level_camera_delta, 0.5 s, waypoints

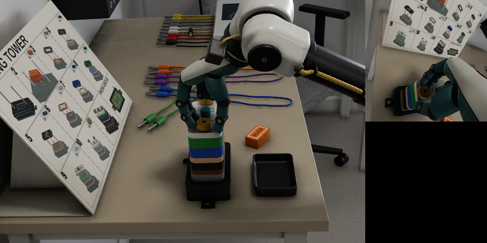R 3 440 766, 0 100 -2, -80 1 60, 32, tips 15 23 125, 24 70 125, 6 71 125, -10 41 64, -22 40 57. Base. Camera 1441, -4 50 87, 100 8 0

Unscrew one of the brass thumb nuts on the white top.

R497499500502603499488t501508499i500495500m500495500r500500501l500499502 B500500500
